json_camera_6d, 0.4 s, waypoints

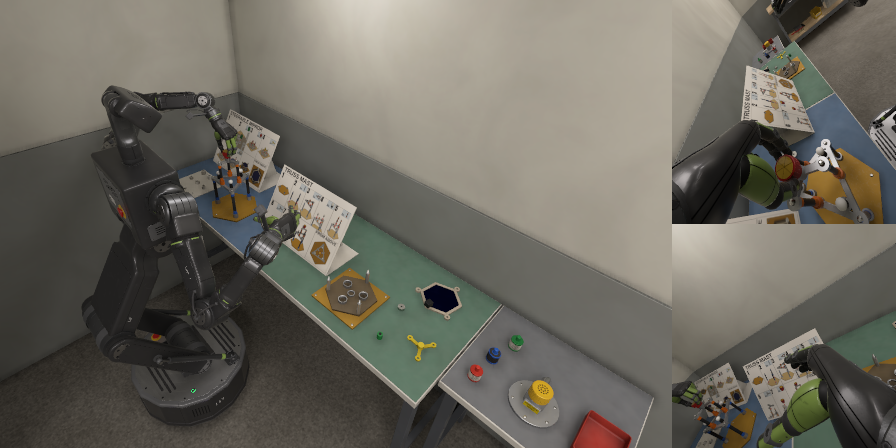R -193 -31 1245, -47 -30 83, 87 -27 40, 96, tips 15 -12 123, 21 106 124, 4 106 125, -13 107 122, -28 104 102. L -471 -310 1701, -4 77 64, -81 -40 43, 29, tips 16 -24 124, 24 -68 125, 6 -68 125, -11 -42 56, -22 -42 51. Base. Camera 1141, 4 -78 -63
{"right": {"position": [-0.193, -0.031, 1.245], "rotation": [-0.108, -0.915, -0.388, 0.874, -0.273, 0.402], "gripper": 0.096, "thumb": [0.015, -0.012, 0.123], "index": [0.021, 0.106, 0.124], "middle": [0.004, 0.106, 0.125], "ring": [-0.013, 0.107, 0.122], "little": [-0.028, 0.104, 0.102]}, "left": {"position": [-0.471, -0.310, 1.701], "rotation": [-0.582, 0.500, -0.641, -0.812, -0.395, 0.429], "gripper": 0.029, "thumb": [0.016, -0.024, 0.124], "index": [0.024, -0.068, 0.125], "middle": [0.006, -0.068, 0.125], "ring": [-0.011, -0.042, 0.056], "little": [-0.022, -0.042, 0.051]}, "base": [0.000, 0.000, 0.000]}

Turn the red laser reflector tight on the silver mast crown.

{"right": {"position": [-0.192, -0.030, 1.245], "rotation": [-0.107, -0.915, -0.389, 0.874, -0.273, 0.402], "gripper": 0.096, "thumb": [0.015, -0.012, 0.123], "index": [0.021, 0.106, 0.124], "middle": [0.004, 0.106, 0.125], "ring": [-0.013, 0.107, 0.122], "little": [-0.028, 0.104, 0.102]}, "left": {"position": [-0.470, -0.312, 1.701], "rotation": [-0.991, 0.054, -0.122, -0.128, -0.632, 0.764], "gripper": 0.014, "thumb": [0.016, -0.039, 0.120], "index": [0.023, -0.061, 0.124], "middle": [0.006, -0.060, 0.122], "ring": [-0.010, -0.042, 0.056], "little": [-0.021, -0.041, 0.051]}, "base": [0.000, 0.000, 0.000]}
